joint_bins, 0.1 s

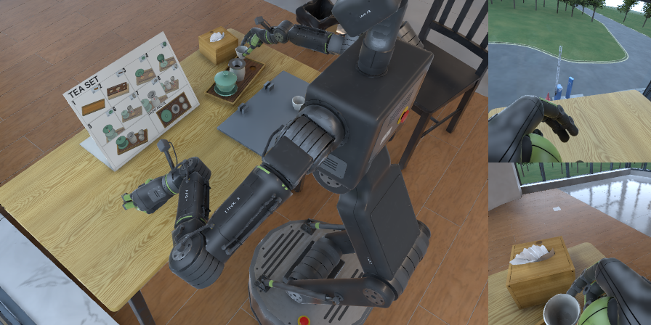R joints 38 36 -34 53 41 -28 62, 673 -380 84, 44 46 -77, 73 -68 0, 28, tips 15 17 124, 15 75 125, 6 46 63, -10 43 56, -22 42 51. L joints 14 68 -48 122 -3 -84 161, 442 402 155, 71 -4 -70, -6 -100 0, 31, tips 15 -24 124, 24 -70 125, 6 -70 125, -10 -40 66, -21 -39 60. Torso joints 450. Base. Camera -215 751 1158, 38 -49 -78, -78 -62 1

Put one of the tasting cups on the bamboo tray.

128 127 127 125 130 131 126 33 128 128 128 128 128 128 128 128 128 128 128 128 128 128 128 128 128 128 128 128 128 128 82 128 128 128 128 128 128 128 128 128 128 128 128 128 128 128 128 128 128 128
